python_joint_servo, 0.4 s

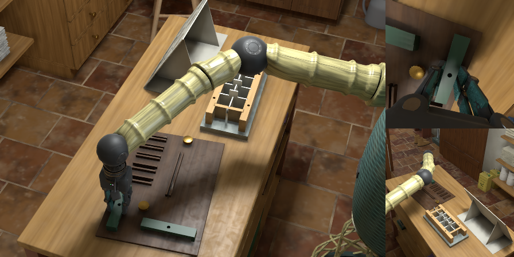R joints 102 -6 68 59 112 77 -36, 843 256 42, 0 0 -100, 99 10 0, 30. Torso joints 526. Camera 345 1178 1415, 20 -67 -72, -95 -31 2
arm.servo_j([1.777, -0.103, 1.193, 1.025, 1.958, 1.348, -0.630])
arm.gripper.move(0.030)
torso.move(0.526)

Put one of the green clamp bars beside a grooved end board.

arm.servo_j([1.817, -0.090, 1.217, 1.036, 1.976, 1.385, -0.640])
arm.gripper.move(0.018)
